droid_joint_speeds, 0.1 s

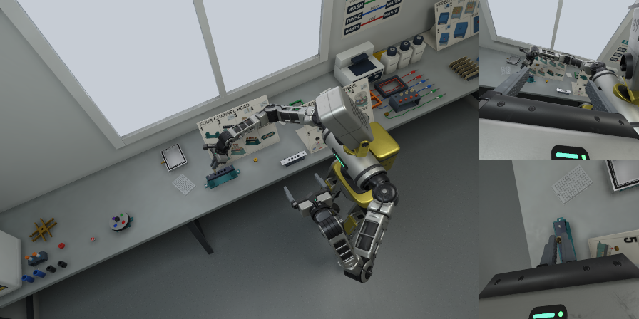R joints 52 53 -44 79 -122 68 16, 599 -397 161, 53 0 -85, -1 -100 -1, 11. L joints 72 38 -15 108 -56 82 -11, 347 98 559, -5 -97 -25, -100 5 3, 110. Torso joints 455. Base. Camera 633 590 1629, -10 -54 -83, -91 39 -15

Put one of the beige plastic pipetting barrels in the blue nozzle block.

[-0.09, -0.05, -0.03, -0.10, -0.04, -0.15, -0.03, 1.00, 0.00, 0.00, 0.00, 0.00, 0.00, 0.00, 0.00, 0.00, 0.000, 0.000, 0.000, 0.00]
